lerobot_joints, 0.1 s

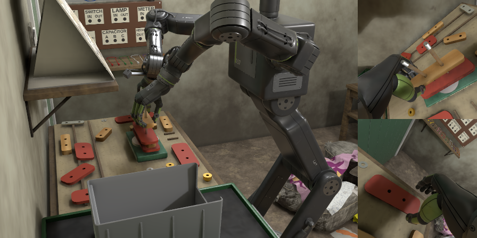R joints 95 40 -114 117 72 -105 163, 402 -252 59, 0 0 -100, 8 -100 1, 67, tips 15 6 124, 21 88 126, 4 88 125, -13 89 122, -27 90 109. L joints 119 23 -126 120 61 -59 106, 457 55 132, 0 -2 -100, -100 4 0, 25, tips 16 -28 123, 19 -69 125, 4 -68 125, -12 -63 121, -28 -75 110. Torso joints 467. Base. Camera 701 1181 630, -27 -88 -40, -95 30 -1
{"right_j1.pos": 95.1, "right_j2.pos": 40.2, "right_j3.pos": -114.4, "right_j4.pos": 117.0, "right_j5.pos": 72.4, "right_j6.pos": -105.1, "right_j7.pos": 163.0, "right_grip.pos": 70, "right_thumb_x.pos": 14.8, "right_thumb_y.pos": 5.8, "right_thumb_z.pos": 124.5, "right_index_x.pos": 20.6, "right_index_y.pos": 88.4, "right_index_z.pos": 125.9, "right_middle_x.pos": 4.4, "right_middle_y.pos": 88.2, "right_middle_z.pos": 125.2, "right_ring_x.pos": -12.5, "right_ring_y.pos": 88.9, "right_ring_z.pos": 121.7, "right_little_x.pos": -27.2, "right_little_y.pos": 89.8, "right_little_z.pos": 109.0, "left_j1.pos": 119.2, "left_j2.pos": 22.5, "left_j3.pos": -126.0, "left_j4.pos": 119.7, "left_j5.pos": 60.8, "left_j6.pos": -58.7, "left_j7.pos": 106.2, "left_grip.pos": 26, "left_thumb_x.pos": 16.4, "left_thumb_y.pos": -28.2, "left_thumb_z.pos": 123.4, "left_index_x.pos": 19.2, "left_index_y.pos": -68.6, "left_index_z.pos": 124.7, "left_middle_x.pos": 3.5, "left_middle_y.pos": -68.4, "left_middle_z.pos": 124.9, "left_ring_x.pos": -12.2, "left_ring_y.pos": -63.0, "left_ring_z.pos": 121.2, "left_little_x.pos": -27.7, "left_little_y.pos": -75.2, "left_little_z.pos": 109.6, "t1.pos": 466.9, "forward.pos": 0.0, "left.pos": 0.0, "turn_left.pos": 0.0}

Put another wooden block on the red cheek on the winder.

{"right_j1.pos": 95.0, "right_j2.pos": 40.2, "right_j3.pos": -114.4, "right_j4.pos": 117.0, "right_j5.pos": 72.4, "right_j6.pos": -105.1, "right_j7.pos": 163.1, "right_grip.pos": 70, "right_thumb_x.pos": 14.9, "right_thumb_y.pos": 5.9, "right_thumb_z.pos": 124.5, "right_index_x.pos": 20.6, "right_index_y.pos": 88.2, "right_index_z.pos": 125.9, "right_middle_x.pos": 4.4, "right_middle_y.pos": 88.3, "right_middle_z.pos": 125.2, "right_ring_x.pos": -12.5, "right_ring_y.pos": 88.3, "right_ring_z.pos": 121.7, "right_little_x.pos": -27.2, "right_little_y.pos": 90.5, "right_little_z.pos": 109.0, "left_j1.pos": 115.2, "left_j2.pos": 22.0, "left_j3.pos": -127.1, "left_j4.pos": 119.4, "left_j5.pos": 55.5, "left_j6.pos": -59.1, "left_j7.pos": 109.3, "left_grip.pos": 11, "left_thumb_x.pos": 19.4, "left_thumb_y.pos": -69.0, "left_thumb_z.pos": 103.4, "left_index_x.pos": 19.8, "left_index_y.pos": -41.7, "left_index_z.pos": 114.7, "left_middle_x.pos": 4.4, "left_middle_y.pos": -54.8, "left_middle_z.pos": 119.9, "left_ring_x.pos": -11.8, "left_ring_y.pos": -61.3, "left_ring_z.pos": 120.8, "left_little_x.pos": -27.6, "left_little_y.pos": -75.4, "left_little_z.pos": 109.6, "t1.pos": 467.0, "forward.pos": 0.1, "left.pos": 0.0, "turn_left.pos": 0.0}
